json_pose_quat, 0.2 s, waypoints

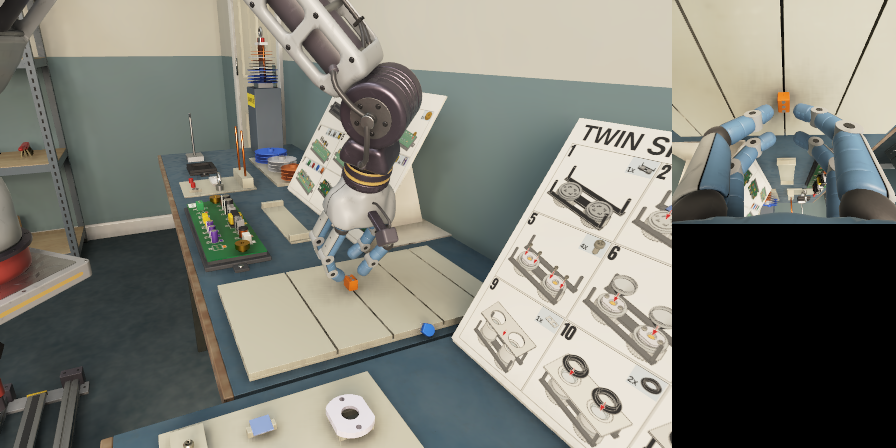R 511 -505 47, 27 25 -93, -69 73 -1, 21, tips 18 -19 147, 18 19 147, -18 19 146, -18 -18 147. Base. Camera -45 -692 339, 87 32 -37, 35 -94 0
{"arm": {"position": [0.511, -0.505, 0.047], "rotation": [0.173, -0.365, 0.913, 0.066], "gripper": 0.021, "thumb": [0.018, -0.019, 0.147], "index": [0.018, 0.019, 0.147], "middle": [-0.018, 0.019, 0.146], "ring": [-0.018, -0.018, 0.147]}, "base": [0.000, 0.000, 0.000]}

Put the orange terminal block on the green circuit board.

{"arm": {"position": [0.511, -0.505, 0.039], "gripper": 0.022, "thumb": [0.018, -0.018, 0.147], "middle": [-0.018, 0.019, 0.147]}}
